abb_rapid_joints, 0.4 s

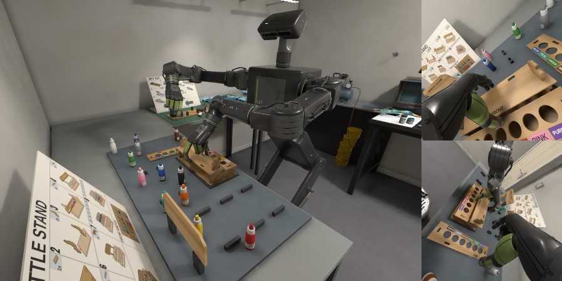R joints 92 69 -79 107 110 -66 -46, 459 -246 996, 22 -3 -97, 20 98 1, 52, tips 15 2 125, 15 92 126, 6 44 74, -10 40 66, -21 39 60. L joints 84 13 -92 104 46 -91 92, 475 -31 877, 1 3 -100, -100 -1 -1, 74, tips 15 -2 124, 24 -91 126, 7 -91 126, -9 -42 57, -22 -41 52. Torso joints 362. Base. Camera 850 588 1283, -53 -74 -42, -81 59 -1
T_ROB_R: MoveAbsJ [91.9,68.8,-79.0,107.4,110.4,-65.5,-45.6], vmax, fine, tool0;
T_ROB_R: g_MoveTo 51.5;
T_ROB_R: Set_thumb [15.2,1.5,124.8];
T_ROB_R: Set_index [14.9,92.2,125.5];
T_ROB_R: Set_middle [5.9,43.9,74.0];
T_ROB_R: Set_ring [-9.8,40.1,66.5];
T_ROB_R: Set_little [-21.0,38.7,59.5];
T_ROB_L: MoveAbsJ [83.8,13.1,-92.2,103.7,45.9,-90.6,91.7], vmax, fine, tool0;
T_ROB_L: g_MoveTo 73.9;
T_ROB_L: Set_thumb [14.5,-1.7,124.4];
T_ROB_L: Set_index [24.0,-90.6,125.6];
T_ROB_L: Set_middle [6.6,-90.7,125.6];
T_ROB_L: Set_ring [-9.5,-41.7,56.8];
T_ROB_L: Set_little [-21.9,-41.3,51.7];
Set_torso [362.2];
Set_base [0.0,0.0,0.0];

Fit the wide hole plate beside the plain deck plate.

T_ROB_R: MoveAbsJ [93.6,63.8,-81.4,102.0,108.4,-71.1,-28.8], vmax, fine, tool0;
T_ROB_R: g_MoveTo 51.9;
T_ROB_R: Set_thumb [15.2,1.2,124.8];
T_ROB_R: Set_index [15.0,92.4,125.5];
T_ROB_R: Set_middle [6.1,43.5,74.4];
T_ROB_R: Set_ring [-9.9,40.1,66.8];
T_ROB_R: Set_little [-20.7,38.8,59.5];
T_ROB_L: MoveAbsJ [88.4,16.7,-90.0,103.9,50.9,-90.0,87.6], vmax, fine, tool0;
T_ROB_L: g_MoveTo 54.5;
T_ROB_L: Set_thumb [14.5,-12.5,124.5];
T_ROB_L: Set_index [24.0,-81.1,125.7];
T_ROB_L: Set_middle [6.6,-80.2,125.6];
T_ROB_L: Set_ring [-9.5,-40.7,65.8];
T_ROB_L: Set_little [-20.9,-39.3,59.7];
Set_torso [358.2];
